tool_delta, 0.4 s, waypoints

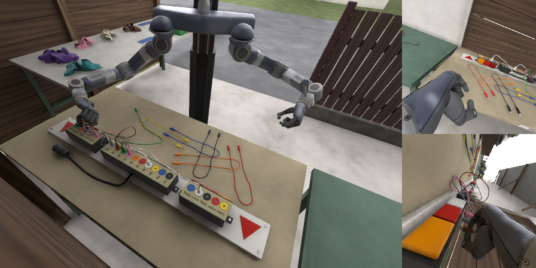R -499 604 625, -12 40 -91, 98 -7 -16, 2, tips 19 34 107, 19 56 107, 7 45 63, -10 43 56, -22 42 51. L 406 562 688, -82 57 1, 2 0 100, 11, tips 17 -28 106, 17 -66 108, 7 -44 74, -10 -40 66, -21 -39 60. Base. Camera 1482, 4 70 72, 100 -6 0

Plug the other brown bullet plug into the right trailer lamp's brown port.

R507500503500501500498t501505498i501495497m500499501r500500500l500500500 L500500500500500500501t500500500i500500500m500500500r500500500l500500500 B500500500
